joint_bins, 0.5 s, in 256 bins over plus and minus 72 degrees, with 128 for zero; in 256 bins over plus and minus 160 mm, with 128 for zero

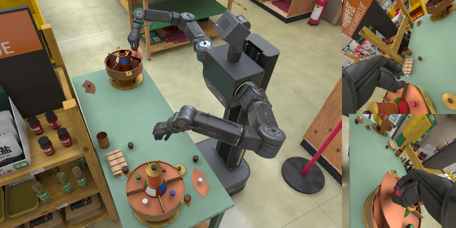R joints 81 104 -73 83 124 -81 -62, 349 -570 251, 0 0 -100, 75 66 0, 14, tips 12 25 104, 20 51 105, 5 53 105, -9 36 47, -18 35 43. L joints 121 59 -106 106 108 -58 0, 512 192 313, 0 0 -100, -69 72 0, 10, tips 12 -28 104, 20 -51 105, 6 -51 105, -9 -34 56, -19 -34 49. Torso joints 666. Base. Camera 775 791 1170, -30 -61 -74, -90 44 1

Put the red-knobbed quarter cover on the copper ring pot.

107 128 134 120 138 133 113 1 128 128 128 128 128 128 128 128 128 128 128 128 128 128 128 128 128 128 128 128 128 128 33 128 128 128 128 128 128 128 128 128 128 128 128 128 128 128 128 128 128 128
